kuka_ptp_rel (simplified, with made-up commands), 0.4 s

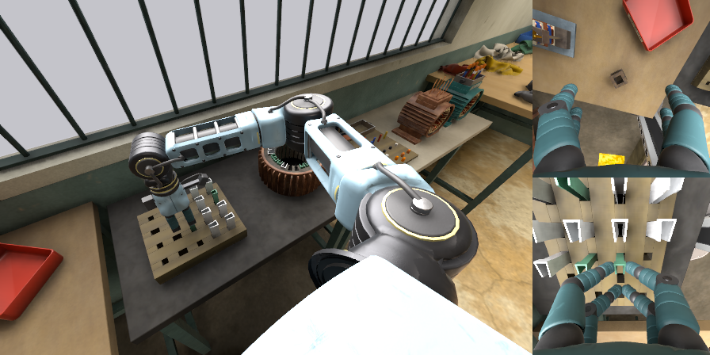R joints 83 42 -91 101 -96 85 75, 474 -155 96, 0 0 -100, -96 28 0, 11, tips 19 -15 131, 19 12 131, -19 8 131, -19 -6 131. L joints 120 52 -108 86 -72 97 -57, 511 295 287, 0 0 -100, 0 -100 0, 112, tips 19 66 131, 19 -66 131, -19 -66 131, -19 66 131. Torso joints 647. Base. Head -49 46. Camera 107 -60 587, 45 -52 -72, -75 -66 0

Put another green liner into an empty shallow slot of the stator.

R: PTP_REL {A1 0.83, A2 0.15, A3 0.60, A4 0.47, A5 0.79, A6 1.05, A7 0.20}
R: GRIP(0.0)
R: SET_thumb({thumb_x 0.0, thumb_y 6.1, thumb_z -3.0})
R: SET_index({index_x 0.0, index_y -8.4, index_z -4.2})
R: SET_middle({middle_x 0.0, middle_y -8.6, middle_z -4.5})
R: SET_ring({ring_x 0.0, ring_y 8.5, ring_z -5.5})
